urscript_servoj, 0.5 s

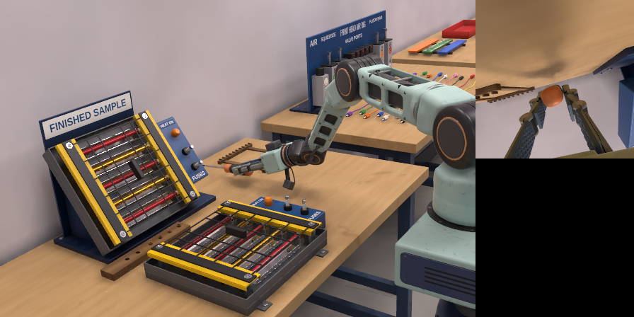R joints 32 81 -2 59 127 38 35, 806 -334 51, 93 -1 -37, 2 100 1, 33. Torso joints 454. Base. Camera -240 946 714, 60 -72 -36, -79 -61 -8
servoj([0.5554, 1.4152, -0.0278, 1.0255, 2.2221, 0.6666, 0.6179])
rq_move(195)
set_torso([0.454])
set_base([0.000, 0.000, 0.0000])

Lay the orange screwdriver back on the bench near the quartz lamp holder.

servoj([0.5449, 1.4904, -0.0535, 0.9544, 2.2375, 0.6913, 0.6258])
rq_move(254)
set_torso([0.455])
